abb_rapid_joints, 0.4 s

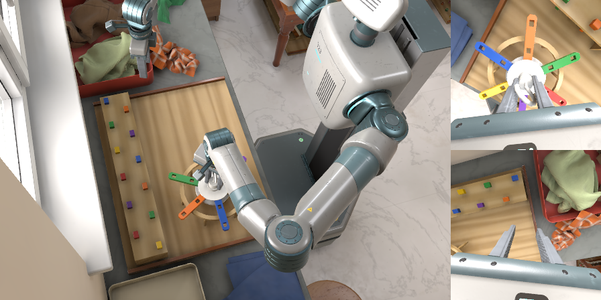R joints 114 43 -118 101 -75 76 73, 611 -274 223, 0 0 -100, -36 -93 0, 52. L joints 99 36 -108 123 89 -75 -50, 491 145 135, 0 0 -100, 69 -72 0, 33. Torso joints 653. Base. Camera 717 677 1465, -20 -42 -89, -95 29 7
T_ROB_R: MoveAbsJ [113.9,43.5,-117.6,101.3,-75.1,76.4,72.9], vmax, fine, tool0;
T_ROB_R: g_MoveTo 51.6;
T_ROB_L: MoveAbsJ [99.2,36.2,-108.4,123.2,88.9,-75.1,-50.3], vmax, fine, tool0;
T_ROB_L: g_MoveTo 32.7;
Set_torso [653.1];
Set_base [0.0,0.0,0.0];

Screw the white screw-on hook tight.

T_ROB_L: MoveAbsJ [99.1,36.3,-108.3,123.3,88.9,-75.2,-61.9], vmax, fine, tool0;
T_ROB_L: g_MoveTo 22.8;
